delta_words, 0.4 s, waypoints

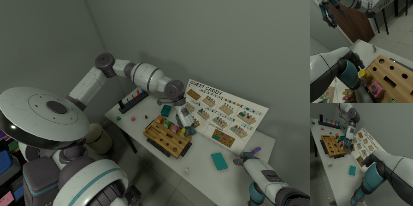R 234 570 108, -1 100 0, 10 0 99, 119, tips 21 -14 152, 30 130 154, 6 130 155. L 74 722 418, -1 100 1, -52 -2 86, 36, tips 21 -30 153, 34 -86 155, 9 -86 154. Camera 1634, -10 74 66, 99 13 0

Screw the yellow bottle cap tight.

R right 0 tipaway 0t500500500i500500500 L left 1 up 2 near 2 ccw 30 tipright 1 close 1t500500500m500499500
